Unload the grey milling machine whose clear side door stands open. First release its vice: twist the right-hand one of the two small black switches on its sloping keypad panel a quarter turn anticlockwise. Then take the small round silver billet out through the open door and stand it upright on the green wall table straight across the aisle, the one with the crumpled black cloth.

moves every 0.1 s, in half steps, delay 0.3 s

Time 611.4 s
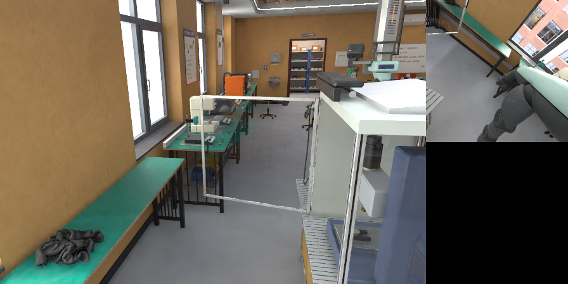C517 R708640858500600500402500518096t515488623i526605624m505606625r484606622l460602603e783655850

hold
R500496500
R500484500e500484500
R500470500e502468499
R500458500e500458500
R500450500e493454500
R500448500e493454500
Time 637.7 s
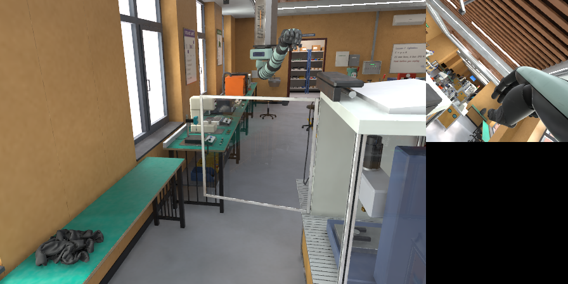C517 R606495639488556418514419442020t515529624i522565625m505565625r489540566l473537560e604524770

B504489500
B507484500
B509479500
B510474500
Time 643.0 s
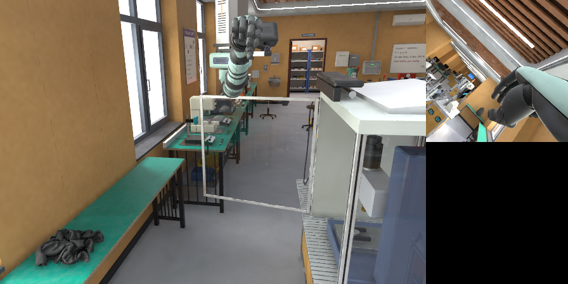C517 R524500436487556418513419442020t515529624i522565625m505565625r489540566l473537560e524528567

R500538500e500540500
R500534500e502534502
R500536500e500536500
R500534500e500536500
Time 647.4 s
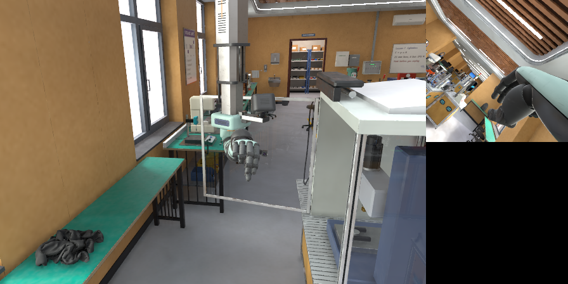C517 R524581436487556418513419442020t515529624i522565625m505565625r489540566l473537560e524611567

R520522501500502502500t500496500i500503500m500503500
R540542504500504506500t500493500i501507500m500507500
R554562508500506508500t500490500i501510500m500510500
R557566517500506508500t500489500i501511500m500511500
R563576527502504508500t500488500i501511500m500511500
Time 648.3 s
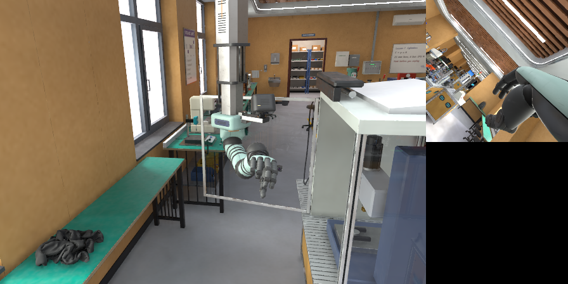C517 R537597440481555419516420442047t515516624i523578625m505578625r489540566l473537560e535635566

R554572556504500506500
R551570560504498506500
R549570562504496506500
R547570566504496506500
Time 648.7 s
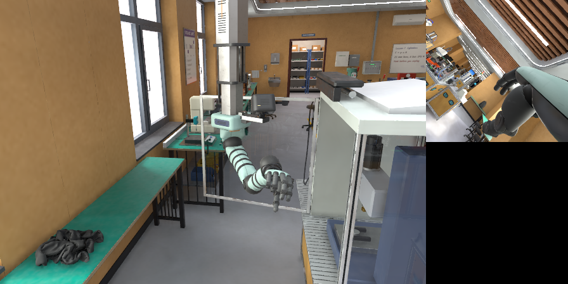C517 R550614450478555420519422441067t515506624i524588625m505588625r489540566l473537560e546657571

R545566570502496506500
R543564572502494506500
R543564574502494508500
R541562576502494510500
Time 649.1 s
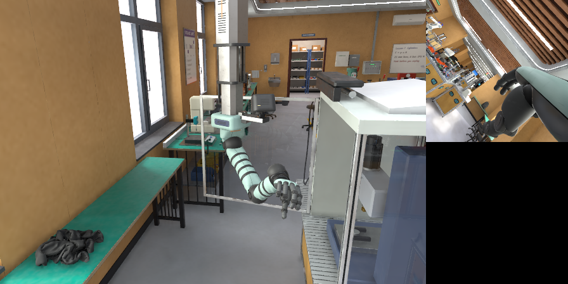C517 R561629464478556420524424440067t515506624i524588625m505588625r489540566l473537560e553674580

R543560578504492510500
R541558578504490510500
R541556578502490510500
R542554580502490510500
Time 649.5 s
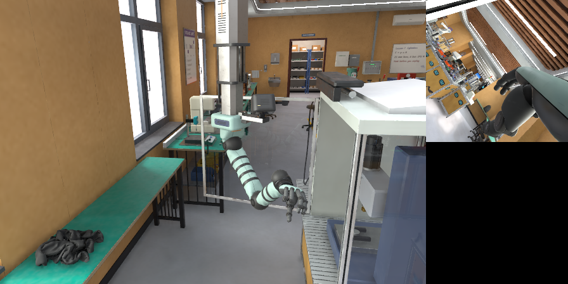C517 R571643481478555419532426441067t515506624i524588625m505588625r489540566l473537560e557690593

R544552582501488512500
R544550582501486512500
R546548582501486512500
R550546580501484512500
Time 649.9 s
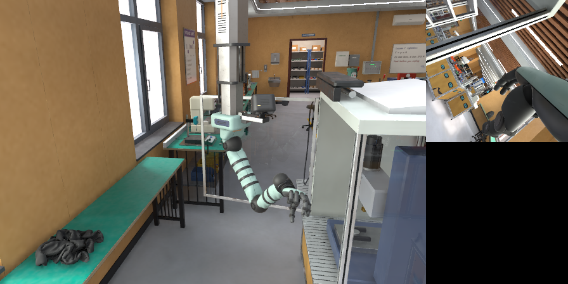C517 R580655498481554418542429443067t515506624i524588625m505588625r489540566l473537560e558702607

R552544580501484512500
R553544578501482512500
R555542579501482512500
R557540579503480512500
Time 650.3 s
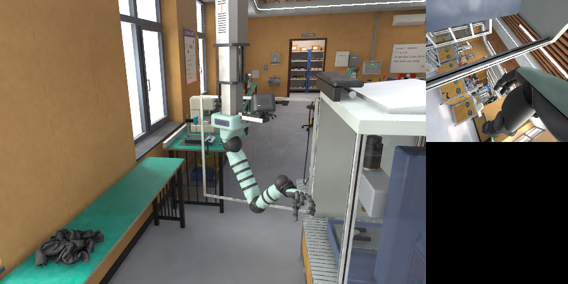C517 R590665517485553417554434448067t515506624i524588625m505588625r489540566l473537560e557711621

R559540577503480512500
R559538577501480512500
R559538577501478512500
R559538577501478514500
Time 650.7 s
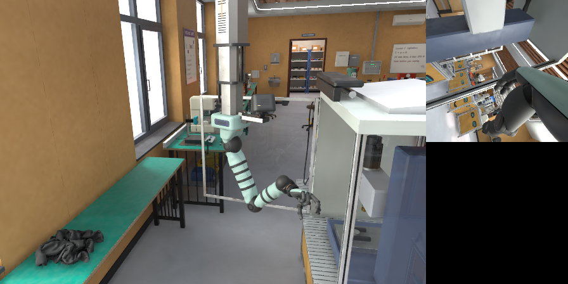C517 R603675534492553416567440456067t515506624i524588625m505588625r489540566l473537560e555717633

R559538579501478514500
R559538579501478512500
R557538579501478512500
R557538579501478514500
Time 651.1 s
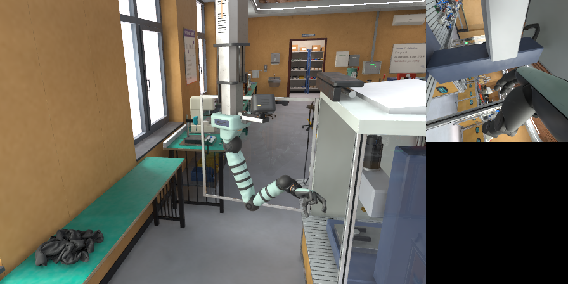C517 R616683551500553415579448467067t515506624i524588625m505588625r489540566l473537560e552720643

R557538579501476514500
R555540579499476514500
R555542579499478514500
R557542579499478514500
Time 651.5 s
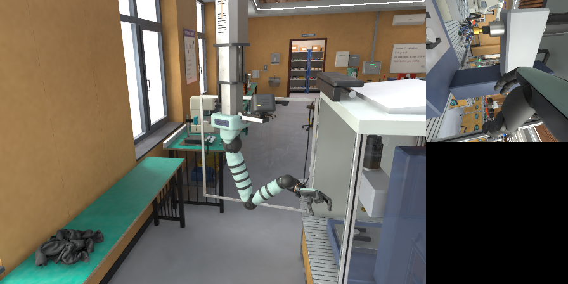C517 R629692569508554416588456481067t515506624i524588625m505588625r489540566l473537560e550722650

R559544575499478516500
R561548571499480518500
R565548565499482518500
R574550551497484520500
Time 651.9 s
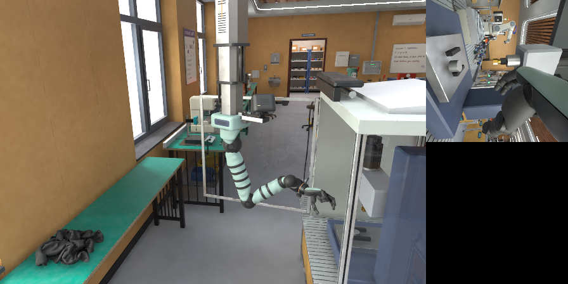C517 R641701587517555418594466497067t515506624i524588625m505588625r489540566l473537560e549723655

R578554538497486522500
R581550520497490522500
R576544505499494520500
R566536495499496518500
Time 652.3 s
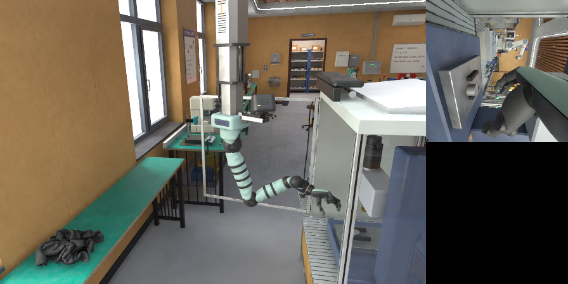C517 R656712601520556419598481510067t515506624i524588625m505588625r489540566l473537560e554721657

R553526488499498514500
R528514491500500508500
hold
hold
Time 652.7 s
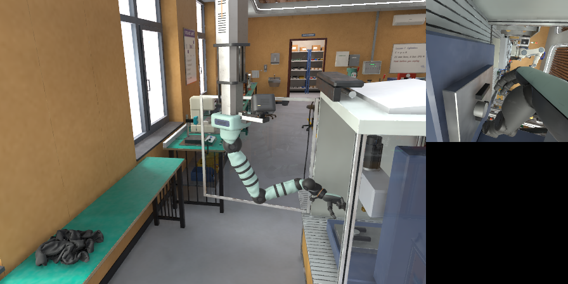C517 R672722603515557419599496515067t515506624i524588625m505588625r489540566l473537560e567716657

hold
R509502484502506500500
R517506469502512500500
R522506459500516500500
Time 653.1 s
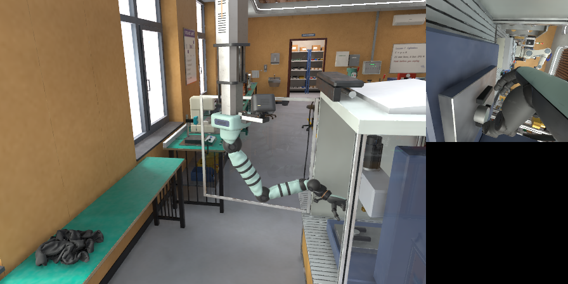C517 R676724602512557419599500515067t515506624i524588625m505588625r489540566l473537560e571714656

R518510457500518500500
R516514459500518500500
R514516463500518500500
R509520468500514500500
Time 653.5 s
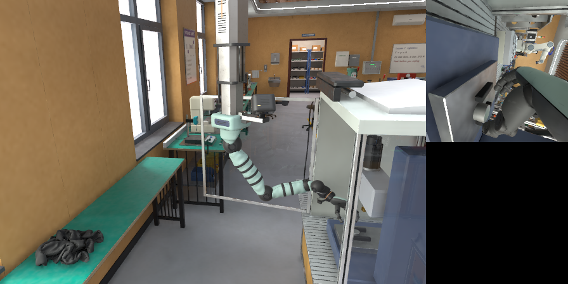C517 R679725596506558419600500508067t515506624i524588625m505588625r489540566l473537560e576710655

R505520470500510500500
R501520474500506500500
R501520480
R499518486
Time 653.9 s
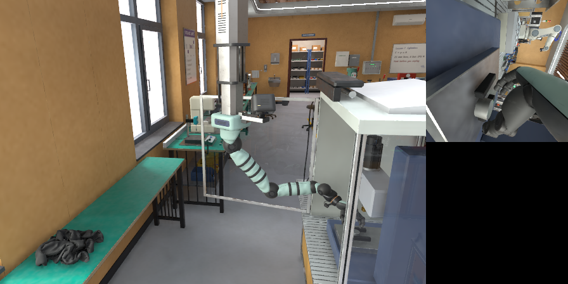C517 R681728588495558419600500495067t515506624i524588625m505588625r489540566l473537560e583705653

R499514488
hold
R500502498
hold
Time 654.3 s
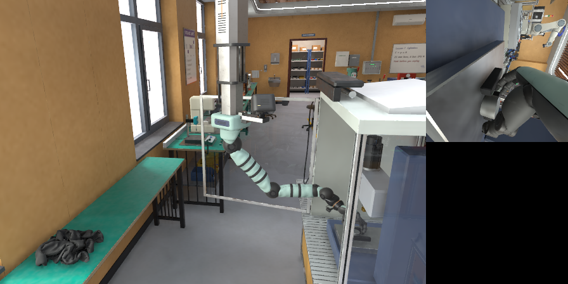C517 R681733583493558419600500492067t515506624i524588625m505588625r489540566l473537560e584704651

hold
Rt500503500i500498500m500498500
Rt500506500i500495500m500495500
hold
Rt500505500i500495500m500495500
Rt500504500i500495500m500495500
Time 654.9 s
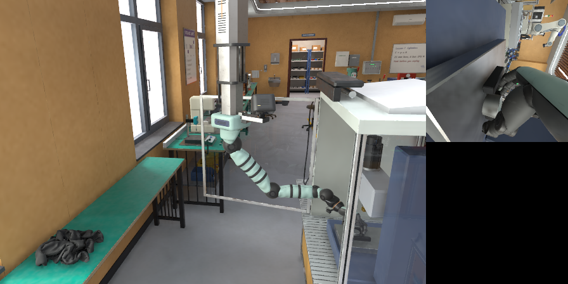C517 R681733582493558419600500492065t515507624i524587625m505587625r489540566l473537560e584704650

Rt500504500i500495500m500495500
Rt500504500i500495500m500495500
Rt500504500i500495500m500495500
Rt500504500i500495500m500495500
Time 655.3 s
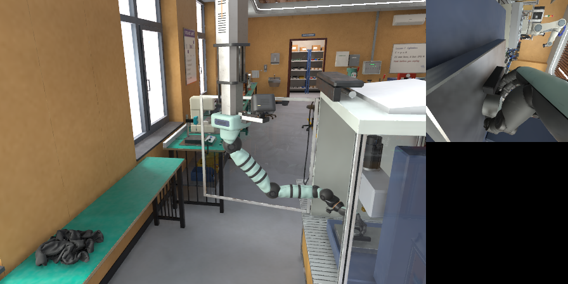C517 R681733582493558419600500492052t515513624i524580625m505580625r489540566l473537560e584704650

Rt500504500i500495500m500495500
Rt500504500i500495500m500495500
Rt500499500i500499500m500495500
Rt501507499i500497499m500497499r500501499l500500499
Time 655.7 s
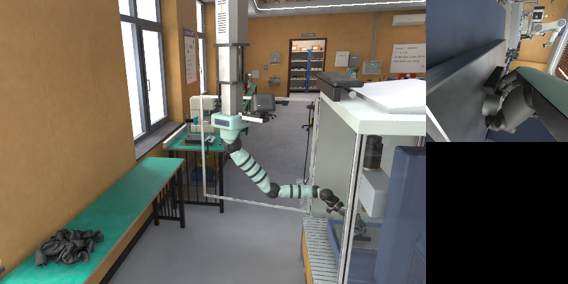C517 R681733582493558419600500492042t515517624i523574625m505574625r489540566l473537560e584704650

Rt501515497i500494499m500495498r500500497l500500498
Rt502523495i499491498m500493497l500500497
R500492502t501521495m500492497r500500497
R500482502t501521496i499489498m500490497r500500497l500500498
R494472506500498500500m500489497r500500497l500500498
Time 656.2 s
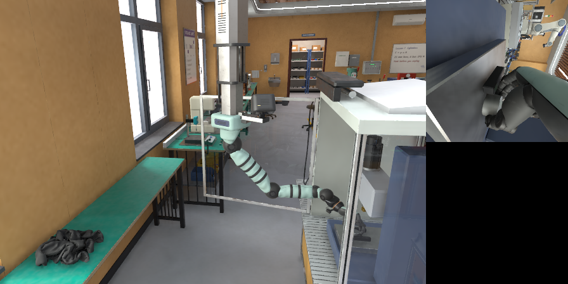C517 R681733582493558419600500492039t515519624i523572625m505572625r489540565l473537558e584704650

R486468507r500500497l500500498
R468472509500496500500r500500497l500500498
R458476510500492500500
R450486510500490500500r500501497l500501498
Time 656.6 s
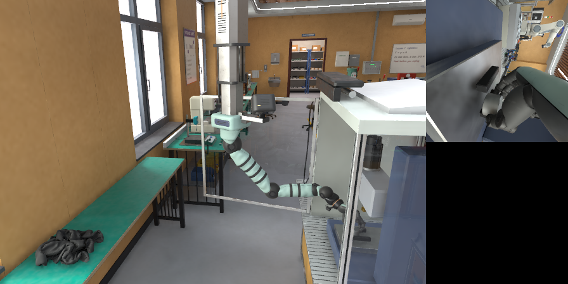C517 R680729583494558419600500493038t515519624i523572625m505572625r489540561l473537555e584704650

R456492508500492500500
R474496503500496500500
Rm500490497r500501499l500501498
R502498500
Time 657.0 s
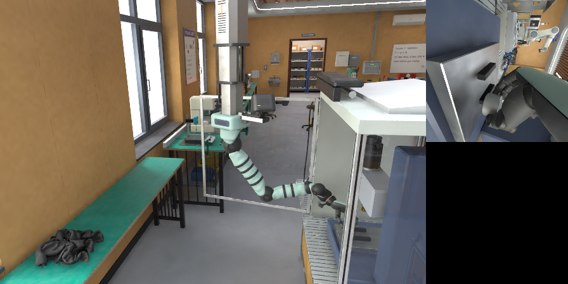C517 R671725585499558419600500499038t515519624i523572625m505572625r488540557l473538553e576711651

hold
Rr500502499l500501499
hold
R486498499500494500500
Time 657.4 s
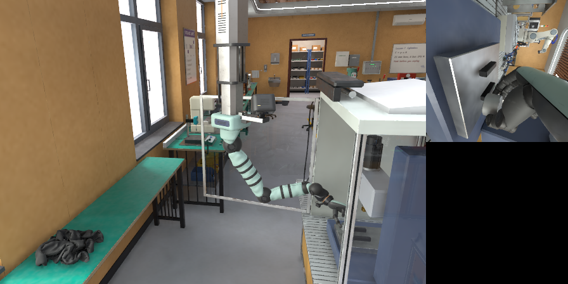C517 R669724585500558418600500500038t515519624i523572625m505572625r488542556l473539551e572713652

R458494496500488500500
R430494489500484500500
R417492482502482500500
R407492476502484500500
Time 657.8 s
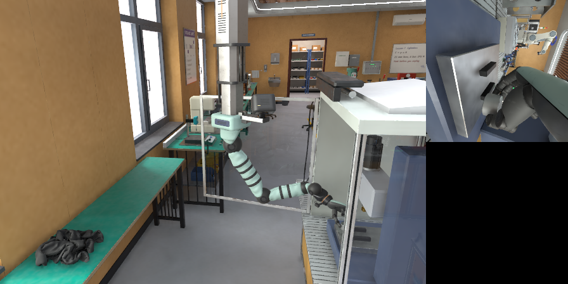C517 R667724585503558419600500503038t515519624i523572625m505572625r488543555l472540550e571713652

R401494470
R400498464
R404500460502506500500
R406504456502512500500
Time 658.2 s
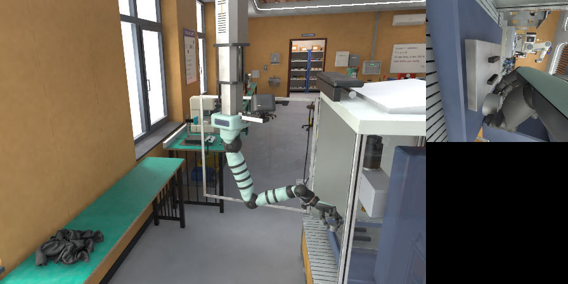C517 R648722581512559420599500515038t515519624i523572625m505572625r488543555l472540550e553721650

R408504454500516500500
R408506454500520500500
R408506454500522500500
R408506456500524500500
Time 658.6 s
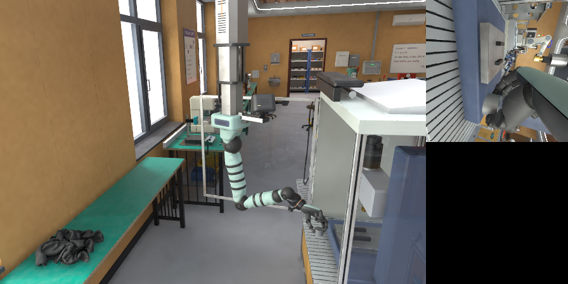C517 R627723572508559420600500509038t515519624i523572625m505572625r488543555l472540550e538725651

R406506456500526500500t503521496
R406508458500526502500
R406508460500526502500
R404508462500526500500
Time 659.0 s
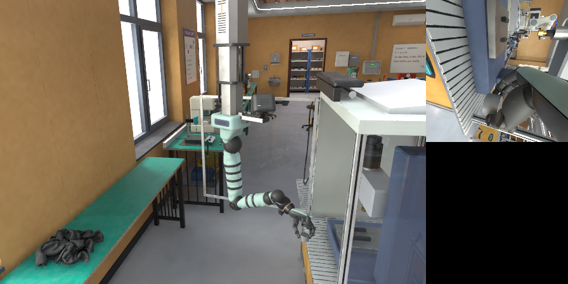C517 R606724562494560420600499492038t515519624i523572625m505572625r488543555l472540550e530726655

R401506466500526500500
R401506470502526500500
R403506472502524500500
R401506476500524500500
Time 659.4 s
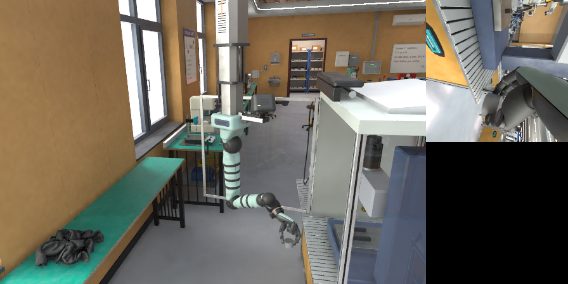C517 R584726554479560423596499473038t516519625i523572625m505572625r488543555l472540550e526726658

R397506479500526500500t501521495
R397506483500526500500
R399504485500524502500
R398504489500524502500
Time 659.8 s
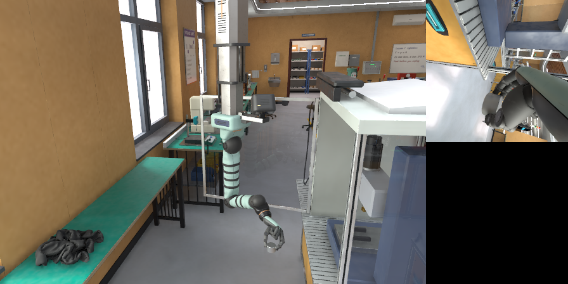C517 R562727548466561429590499456038t516519625i523572625m505572625r488543555l472540550e523726662

R396506493500526500500
R396506497500526500500
R398504501500524500500
R396504503500524500500
